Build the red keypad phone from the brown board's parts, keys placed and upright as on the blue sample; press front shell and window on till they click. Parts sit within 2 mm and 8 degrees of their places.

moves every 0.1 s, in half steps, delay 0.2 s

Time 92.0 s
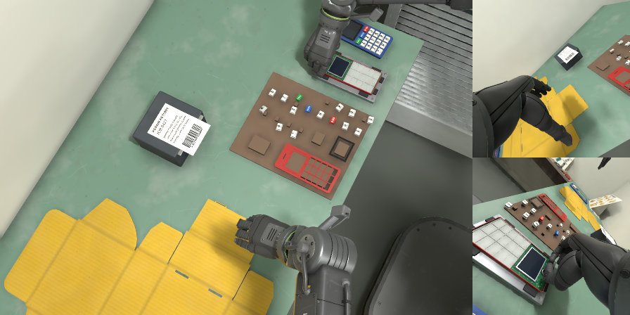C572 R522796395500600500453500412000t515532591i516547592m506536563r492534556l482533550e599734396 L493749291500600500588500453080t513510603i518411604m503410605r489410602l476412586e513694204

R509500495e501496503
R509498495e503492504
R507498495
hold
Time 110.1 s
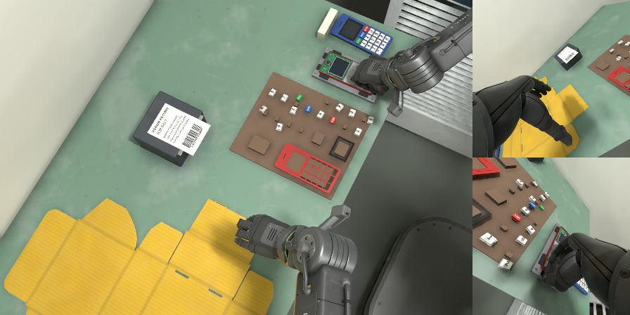C572 R546796381512599503416509553001t514529591i516548592m506537557r492535551l482534546e625731403 L493749291500600500588500453080t513510603i518411604m503410605r489410602l476412586e513694204

R501498498t500497500i500504500
Rt500499500m500500502r500500502l500500501
Rm500500503l500499502
Rl501499502
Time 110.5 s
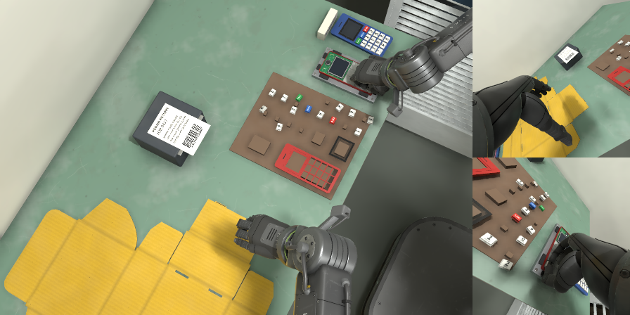C572 R546796381512599503416509553003t514527590i515550592m506536558r492534552l482534546e625731403 L493749291500600500588500453080t513510603i518411604m503410605r489410602l476412586e513694204

R500496500m500500502r500500502l500499503
R500490500l500500501
R498480495501498503500l500500501
R495472487499492506500l500500501
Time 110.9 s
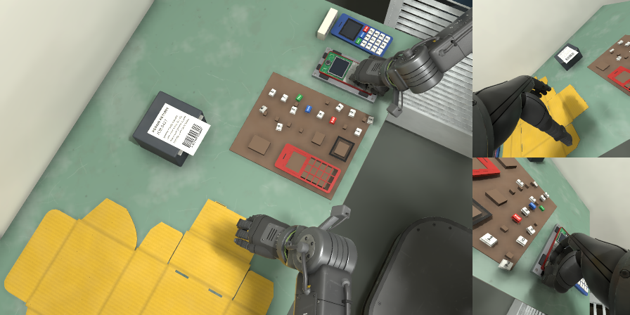C572 R546796381512599503416509553005t514527590i515552592m506536561r492534554l482533548e625731403 L493749291500600500588500453080t513510603i518411604m503410605r489410602l476412586e513694204

R485474471498484513500
R469482450498476519500
R460496439497472521500
R462510444498476519500
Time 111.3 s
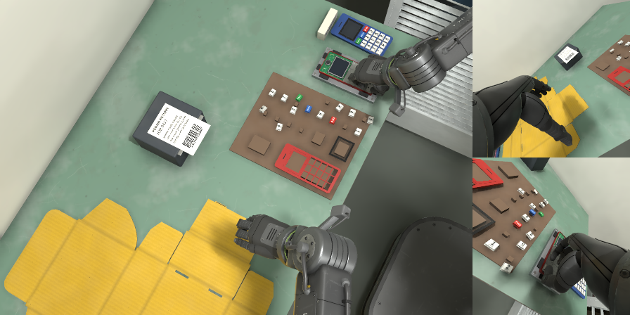C572 R544792379509600503413506550004t514527590i515552592m506536562r492534555l482533550e625730403 L493749291500600500588500453080t513510603i518411604m503410605r489410602l476412586e513694204

R474520461498484514500
R486520478498492508500
R496516489
Re494500499
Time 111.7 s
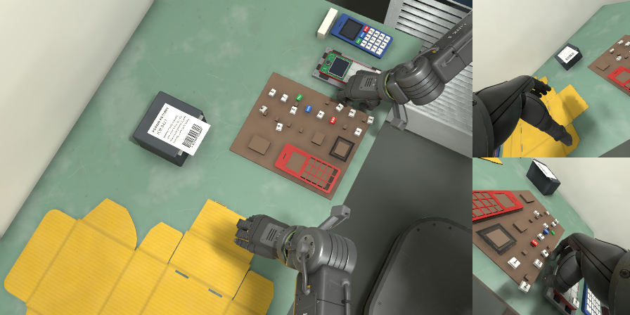C572 R537793369498600502407497537004t514527590i515552592m506536562r492534555l482533550e622734402 L492749291500600500588500453080t513510603i518411604m503410605r489410602l476412586e513694204

hold
hold
hold
R506496505497502496500
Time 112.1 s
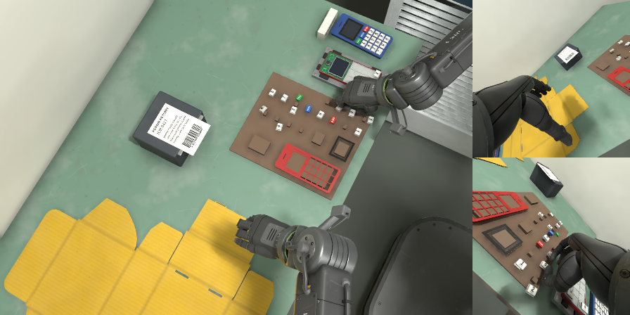C572 R536795368496600502407496535004t514527590i515552592m506536562r492534555l482533550e621735402 L493749291500600500588500453080t513510603i518411604m503410605r489410602l476412586e513694204

R512494512497504492500
R524490525495506487500
R536488537493508483500
R549488555490510480500
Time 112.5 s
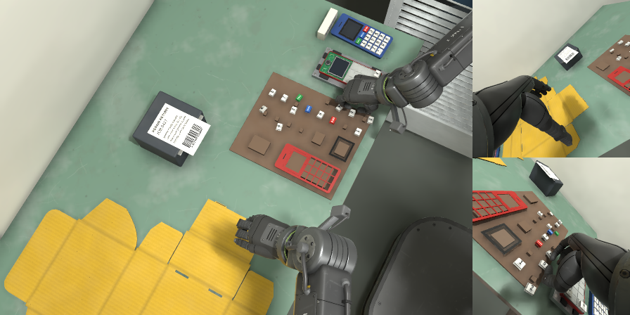C572 R537795369498600501407498536004t514527590i515552592m506536562r492534555l482533550e621734402 L493749291500600500588500453080t513510603i518411604m503410605r489410602l476412586e513694204

R559488566490510480500
R561490567491510478500
R556492560492510479500
R543496545493510481500
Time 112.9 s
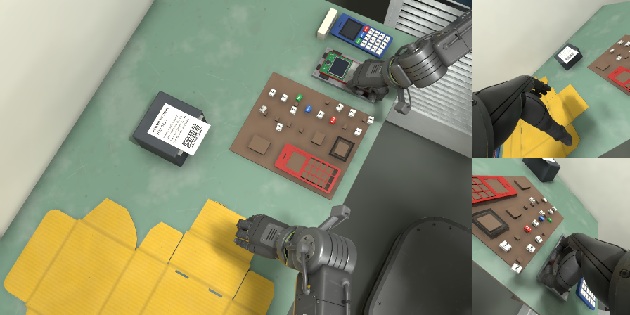C572 R545793377509599495409510541004t514527590i515552592m506536562r492534555l482533550e629729403 L493749291500600500588500453080t513510603i518411604m503410605r489410602l476412586e513694204

R529502532493508486500
R516508517
R507512508
R504512502
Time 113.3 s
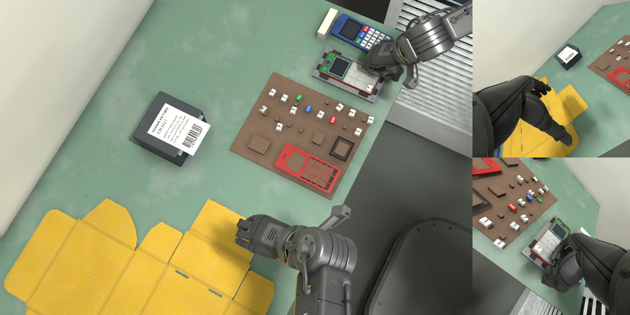C572 R554792386520597489414522546004t514527590i515552592m506536562r492534555l482533550e636726404 L493749291500600500588500453080t513510603i518411604m503410605r489410602l476412586e513694204

R503510499
R501504498
R498502499
R496502500
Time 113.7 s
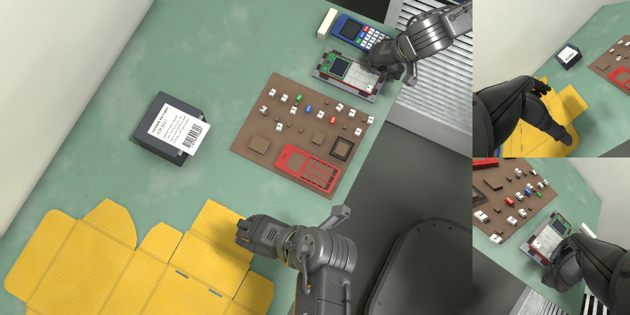C572 R555795387521597488414524546004t514527590i515552592m506536562r492534555l482533550e636727403 L493749291500600500588500453080t513510603i518411604m503410605r489410602l476412586e513694204

R495502502i499500500
R499500502i499501500
R504500502i499502501
R507500499
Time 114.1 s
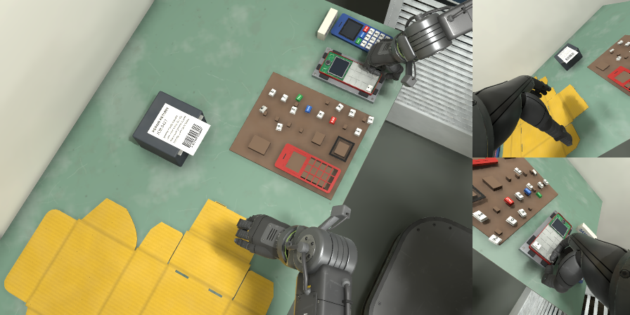C572 R554795388521597488414524546004t514527590i515551591m506536562r492534555l482533550e635727404 L493749291500600500588500453080t513510603i518411604m503410605r489410602l476412586e513694204

R506500496
R501500494i499502501
R498500495
R496500498i499502501
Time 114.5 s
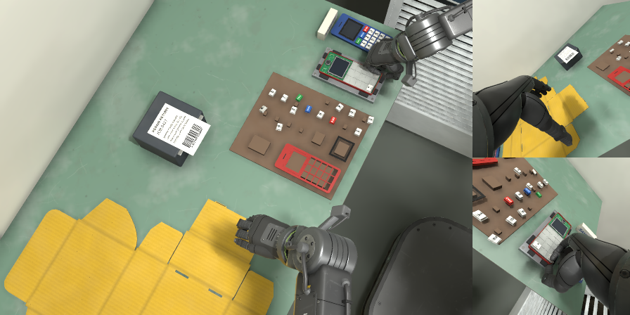C572 R554795388521597489414524546004t514527590i515551591m506536562r492534555l482533550e636727403 L493749291500600500588500453080t513510603i518411604m503410605r489410602l476412586e513694204

R496500503
R499500502
R503500499
R505494498
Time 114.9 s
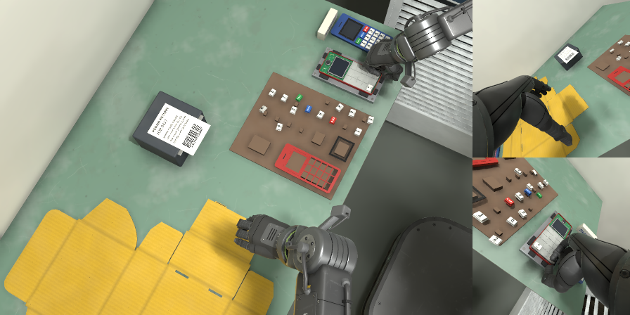C572 R554795387521597488414524546004t514527590i515552591m506536562r492534555l482533550e635727404 L493749291500600500588500453080t513510603i518411604m503410605r489410602l476412586e513694204

R504488500i499502501e497490501
R504480511i499501501
R503474517i500499500
R504480515
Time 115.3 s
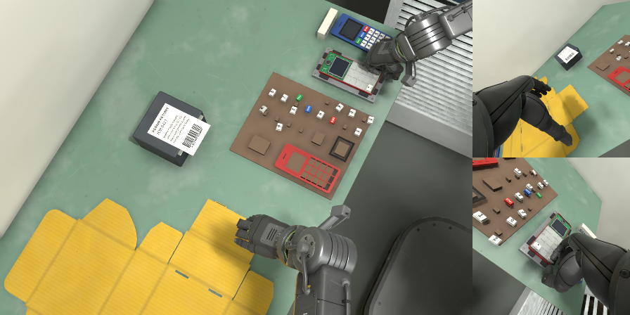C572 R554794388521597489414524546005t514527590i515553592m506536562r492534555l482533550e635727404 L493749291500600500588500453080t513510603i518411604m503410605r489410602l476412586e513694204

R503488508
hold
hold
hold
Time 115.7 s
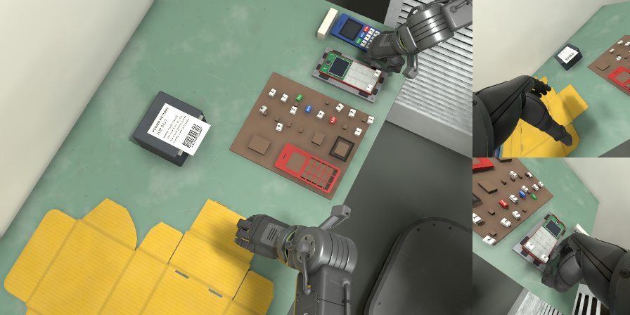C572 R554791390521597488414524546005t514527590i515553592m506536562r492534555l482533550e637725404 L493749291500600500588500453080t513510603i518411604m503410605r489410602l476412586e513694204

R496496489503498504500
R488492479503496508500
R475490464507492514500
R466492451507490517500
R457496437508490520500
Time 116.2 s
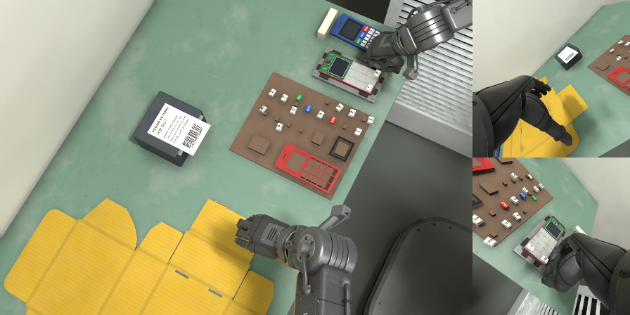C572 R553790389519598490414522545005t514527590i515553592m506536562r492534555l482533550e636725404 L493749291500600500588500453080t513510603i518411604m503410605r489410602l476412586e513694204

R450500429509490522500
R449508427509490522500
R452514433509490522500
R462518444507492517500e454524494
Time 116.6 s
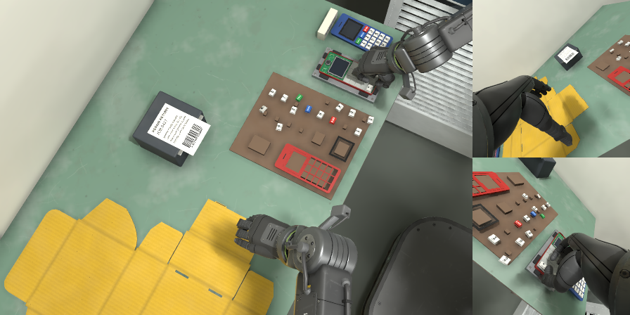C572 R546790379509600496409510541005t514527590i515553592m506536562r492534555l482533550e631728404 L493749291500600500588500453080t513510603i518411604m503410605r489410602l476412586e513694204

R472520460507492514500
R484520477
R493518488
R498510495
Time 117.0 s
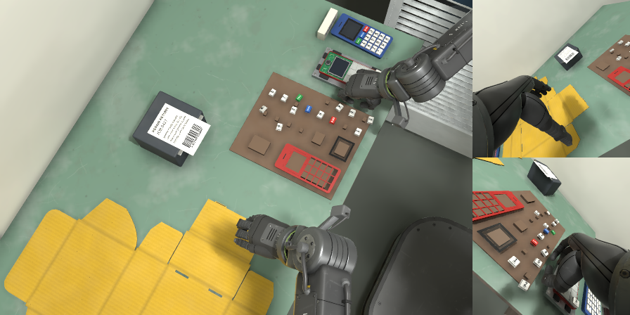C572 R538793370498600501407498536005t514527590i515553592m506536562r492534555l482533550e622732402 L493749291500600500588500453080t513510603i518411604m503410605r489410602l476412586e513694204

hold
hold
hold
R506496505497502496500
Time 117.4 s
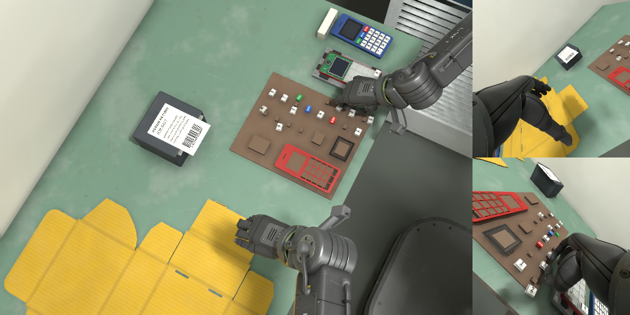C572 R536795368496600502406496535005t514527590i515553592m506536562r492534555l482533550e621734402 L493749291500600500588500453080t513510603i518411604m503410605r489410602l476412586e513694204

R512494512496504494500
R524490525494508488500
R535488539493510483500
R549488555490510480500
R559488566491510478500
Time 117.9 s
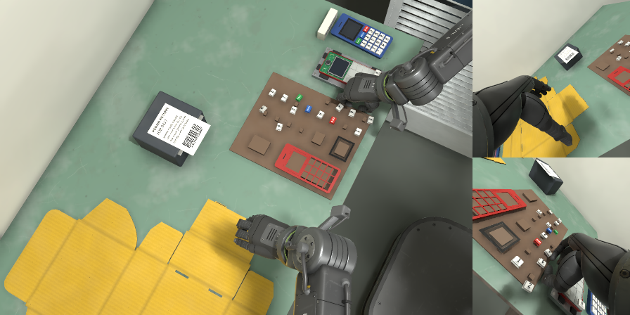C572 R538794370500600500407500537005t514527590i515553592m506536562r492534555l482533550e622733402 L493749291500600500588500453080t513510603i518411604m503410605r489410602l476412586e513694204

R560490569491510478500
R555492562492510479500
R542498547493510483500
R529502532493508486500
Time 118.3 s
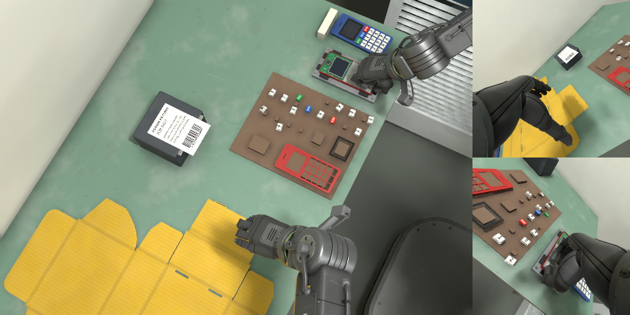C572 R548793381512599494411514542005t514527590i515553592m506536562r492534555l482533550e631728404 L493749291500600500588500453080t513510603i518411604m503410605r489410602l476412586e513694204

R516508517
R507510508
R504512502
R503508499
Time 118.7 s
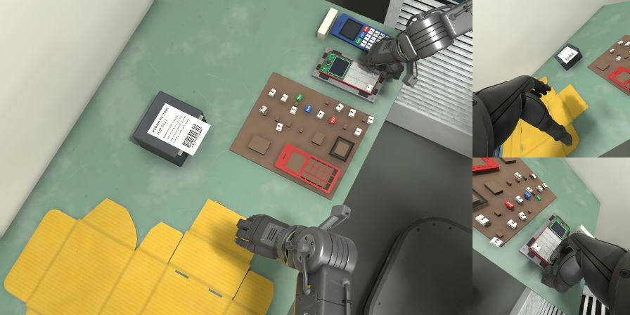C572 R554793387521597488414524546005t514527590i515553592m506536562r492534555l482533550e636726404 L493749291500600500588500453080t513510603i518411604m503410605r489410602l476412586e513694204

R501506498
R499502497
R497502496
R495502496
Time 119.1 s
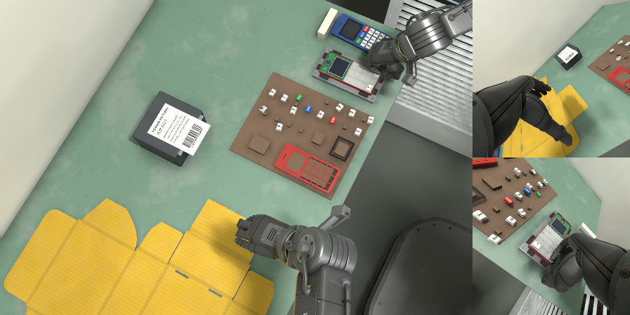C572 R554795388521597488415524546005t514527590i515552592m506536562r492534555l482533550e636727404 L493749291500600500588500453080t513510603i518411604m503410605r489410602l476412586e513694204

R498502499
R501500503
R505500503
R507500499
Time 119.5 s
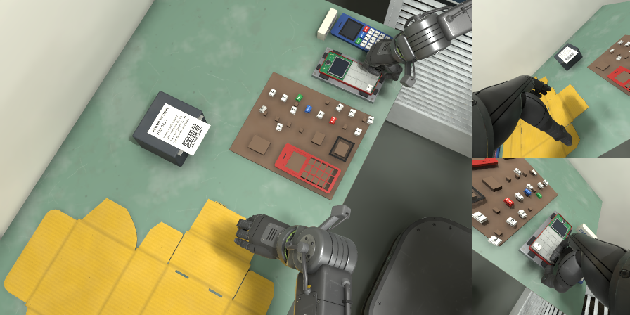C572 R554795388521597488415524546004t514527590i515551591m506536562r492534555l482533550e635727404 L493749291500600500588500453080t513510603i518411604m503410605r489410602l476412586e513694204

R507500495
R503500493
R498500495
R495500497i500501501
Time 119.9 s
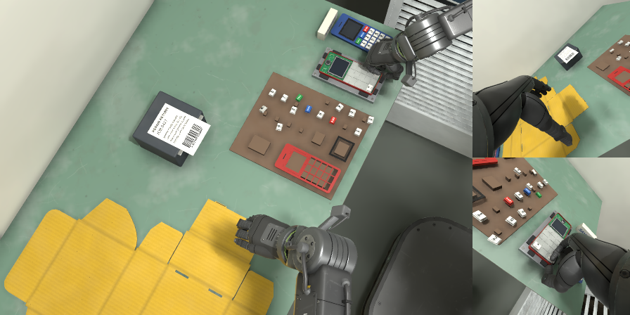C572 R554795388521597488414524546004t514527590i515551591m506536562r492534555l482533550e636727404 L493749291500600500588500453080t513510603i518411604m503410605r489410602l476412586e513694204

R497500501
R502500501
R504494502
R504488502i499502501
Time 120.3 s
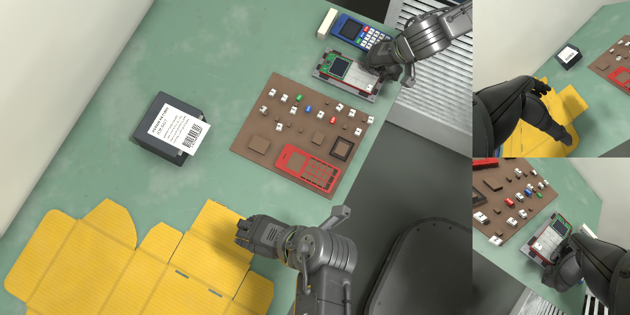C572 R554795387521597488415524546004t514527590i515551591m506536562r492534555l482533550e635727404 L493749291500600500588500453080t513510603i518411604m503410605r489410602l476412586e513694204

R504480511e504484502
R505474518i500500499
R503478517i500499499
hold
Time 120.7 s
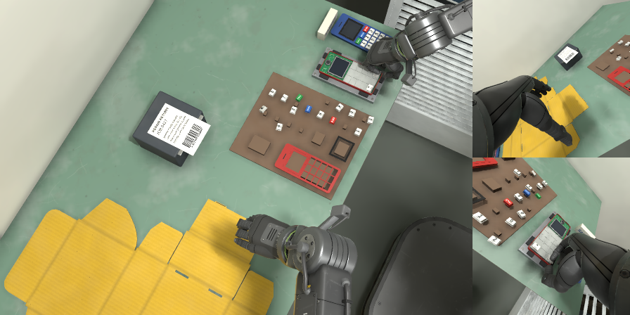C572 R554793388521597488415524546005t514527590i515553592m506536562r492534555l482533550e636726404 L493749291500600500588500453080t513510603i518411604m503410605r489410602l476412586e513694204

hold
hold
hold
R496496489503498504500
